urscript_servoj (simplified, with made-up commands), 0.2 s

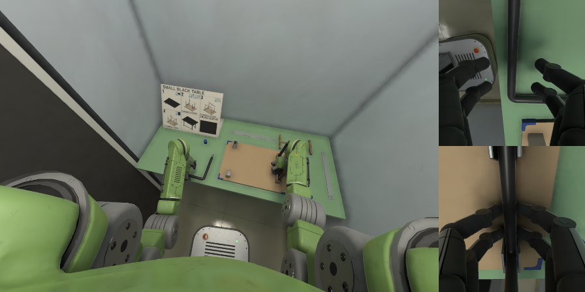R joints 14 -8 64 28 150 100 -127, 506 -298 30, 1 1 -100, -13 -99 -1, 16, tips 18 -19 145, 18 14 146, -18 14 146, -18 -18 147. L joints 4 -19 38 83 134 129 -60, 423 222 59, 0 0 -100, 99 -17 0, 57, tips 18 36 147, 18 -36 146, -18 -36 147, -18 36 147. Torso joints 799. Base. Camera 104 8 834, 56 7 -83, 12 -99 0
right: servoj([0.2376, -0.1468, 1.1149, 0.4888, 2.6151, 1.7399, -2.2143])
right: rq_move(222)
right: set_thumb([0.018, -0.019, 0.145])
right: set_index([0.018, 0.014, 0.146])
right: set_middle([-0.018, 0.014, 0.146])
right: set_ring([-0.018, -0.018, 0.147])
left: servoj([0.0702, -0.3261, 0.6673, 1.4507, 2.3343, 2.2443, -1.0458])
left: rq_move(140)
left: set_thumb([0.018, 0.036, 0.147])
left: set_index([0.018, -0.036, 0.146])
left: set_middle([-0.018, -0.036, 0.147])
left: set_ring([-0.018, 0.036, 0.147])
set_torso([0.799])
set_base([0.000, 0.000, 0.0000])

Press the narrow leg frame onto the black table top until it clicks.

right: servoj([0.2377, -0.1482, 1.1150, 0.4903, 2.6159, 1.7383, -2.2136])
right: rq_move(217)
right: set_thumb([0.018, -0.020, 0.146])
right: set_index([0.018, 0.013, 0.146])
right: set_middle([-0.018, 0.015, 0.146])
right: set_ring([-0.018, -0.018, 0.146])
left: set_thumb([0.018, 0.036, 0.146])
left: set_index([0.018, -0.036, 0.147])
left: set_ring([-0.018, 0.037, 0.146])
